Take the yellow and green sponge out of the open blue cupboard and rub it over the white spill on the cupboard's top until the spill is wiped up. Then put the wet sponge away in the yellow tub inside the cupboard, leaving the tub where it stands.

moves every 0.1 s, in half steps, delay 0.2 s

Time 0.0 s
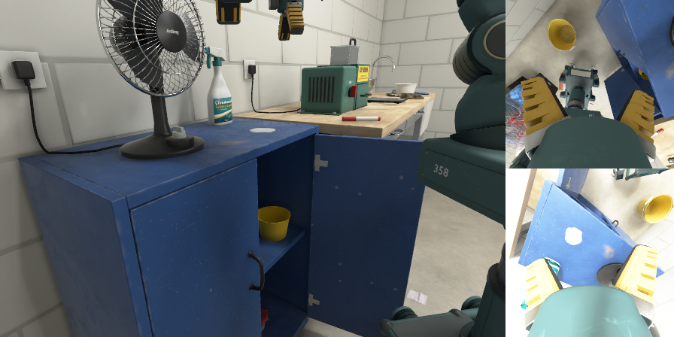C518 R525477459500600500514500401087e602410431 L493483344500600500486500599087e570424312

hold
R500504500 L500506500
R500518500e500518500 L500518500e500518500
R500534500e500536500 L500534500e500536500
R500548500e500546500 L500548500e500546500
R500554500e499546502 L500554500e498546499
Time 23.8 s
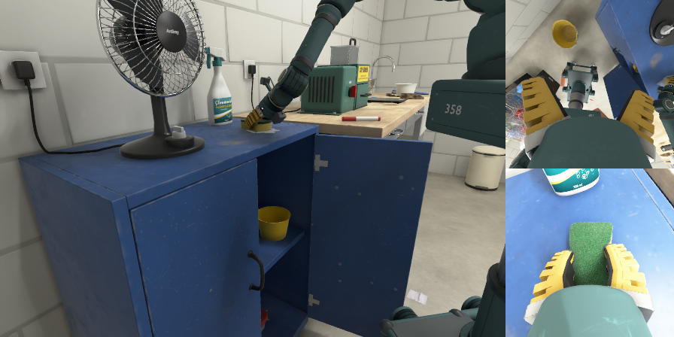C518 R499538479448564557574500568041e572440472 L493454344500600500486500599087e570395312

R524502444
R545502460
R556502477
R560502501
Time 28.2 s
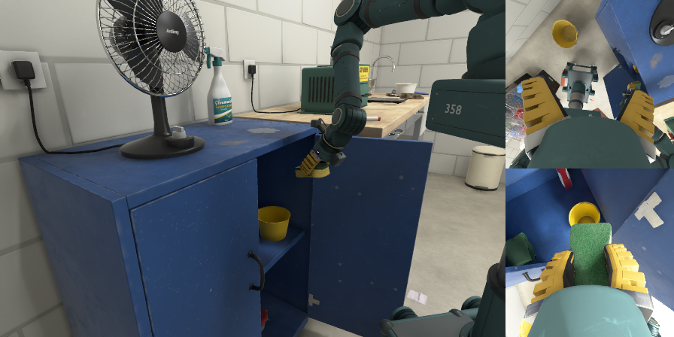C518 R542578456462577552580499561041e575468477 L493454344500600500485500599087e570395312

R457590550518496518500
R449582557514498512500
R442572558508500506500
R439566559
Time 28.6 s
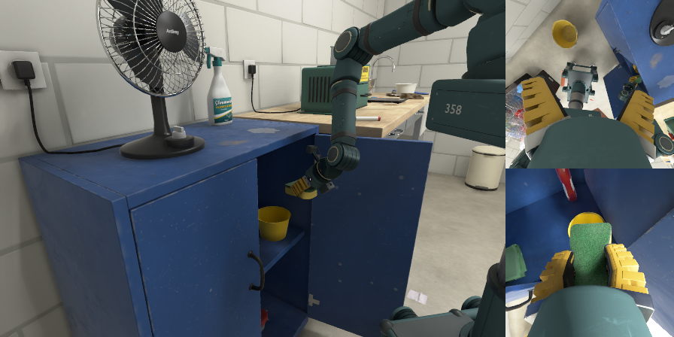C518 R533596467453565559578499562041e574488474 L493454344500600500485500599087e570395312

R439564559
R446562551
R455558540
R464556533
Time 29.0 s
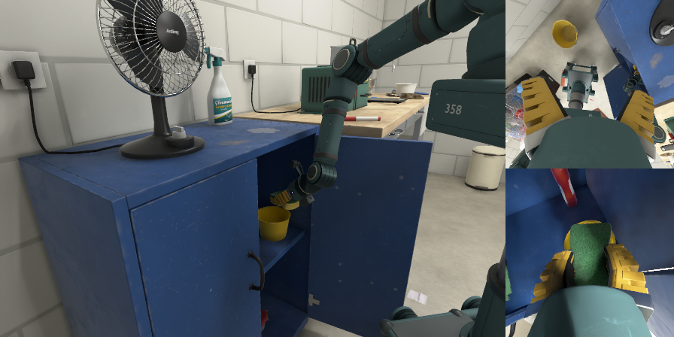C518 R523608477453565560578500562041e572499468 L493454344500600500485500599087e570395312

R474552525
R483544517
R488536511
R493524505
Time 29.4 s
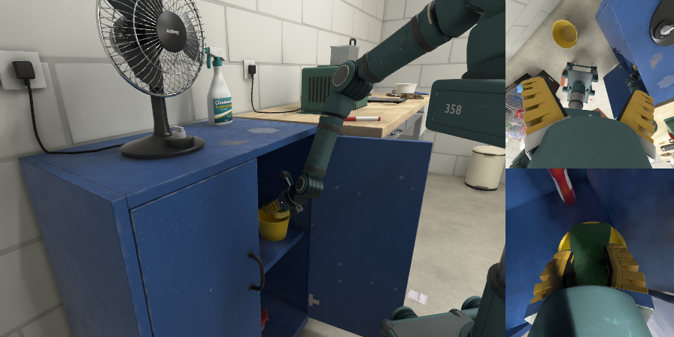C518 R517621483453565560578500562041e571510461 L493454344500600500485500599087e570395312

R496514502
R500504500
hold
hold
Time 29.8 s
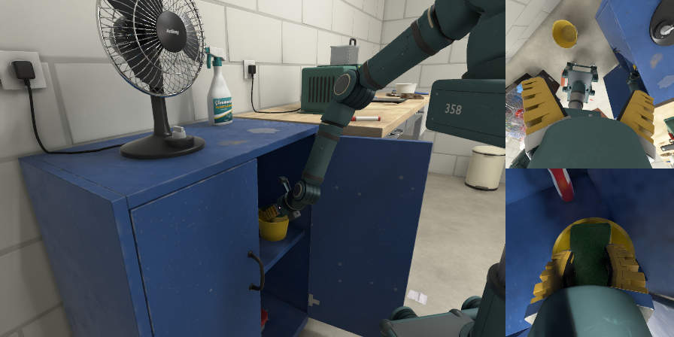C518 R516623484453565560578500562041e571514459 L493454344500600500485500599087e570395312

R500500500500500500540
R500500500500498500540
R500500500500498500540
R502500501500500500540
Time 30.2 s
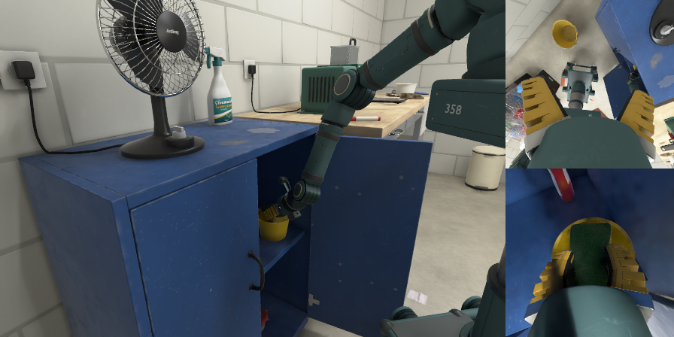C518 R516623484452565559578500563051e572514459 L493454344500600500485500599087e570395312

R500500500500502500526
hold
R500498497
R509488489502500501500
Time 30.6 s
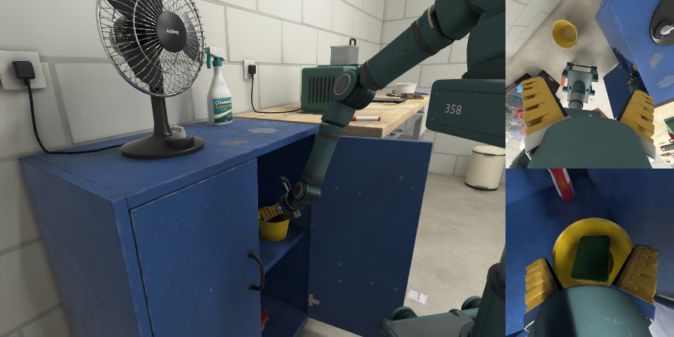C518 R516623484453565560578500562087e572514459 L493454344500600500485500599087e570395312

R520476480503500503500e499476517
R533466465503500503500
R543460453
R555458442501502498500
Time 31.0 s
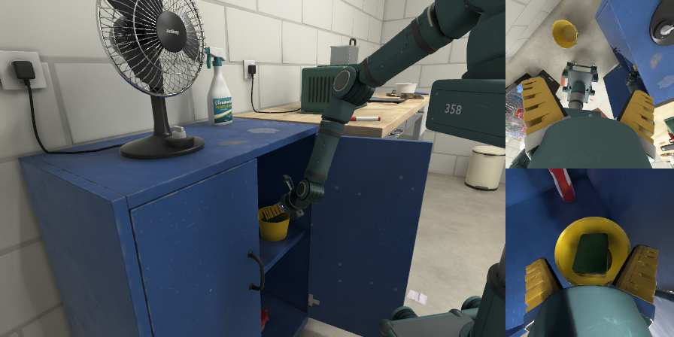C518 R521618478452563561578500562087e572509462 L493454344500600500485500599087e570395312

R560458438
R558462442500502497500
R550468448498502499500
R541476458498502499500
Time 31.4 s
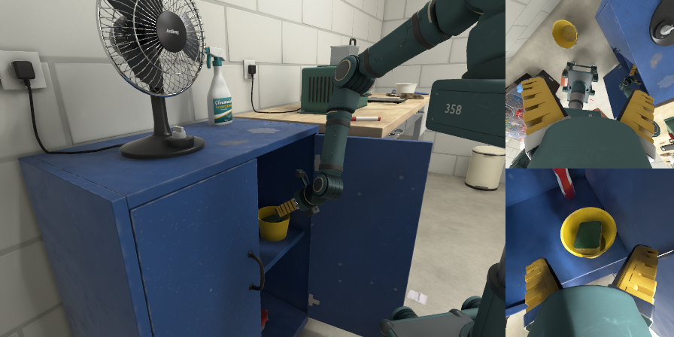C518 R533609466453564561579499561087e574503468 L493454344500600500485500599087e570395312

R533482468
R518490482498500499500
hold
hold
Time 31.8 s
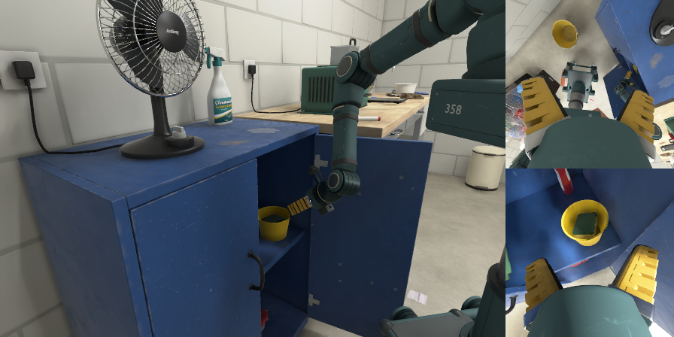C518 R538606460454565561579499561087e576501469 L493454344500600500485500599087e570395312

hold
hold
hold
hold
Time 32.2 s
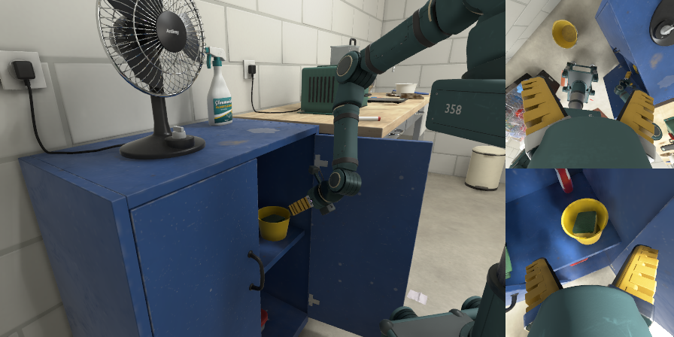C518 R538606460454565561579499561087e576501469 L493454344500600500485500599087e570395312

hold
hold
hold
hold
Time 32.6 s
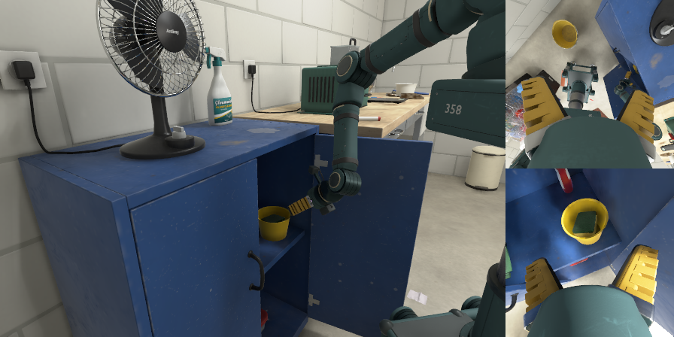C518 R538606460454565561579499561087e576501469 L493454344500600500485500599087e570395312

hold
hold
hold
hold
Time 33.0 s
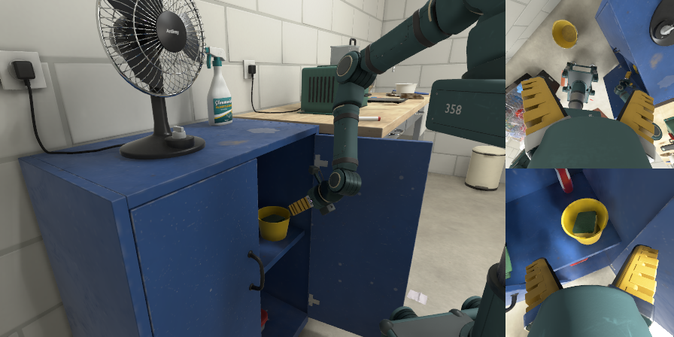C518 R538606460454565561579499561087e576501469 L493454344500600500485500599087e570395312

hold
hold
hold
hold
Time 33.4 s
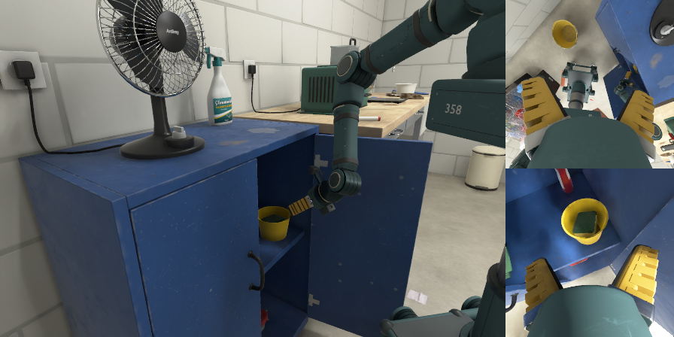C518 R538606460454565561579499561087e576501469 L493454344500600500485500599087e570395312

done
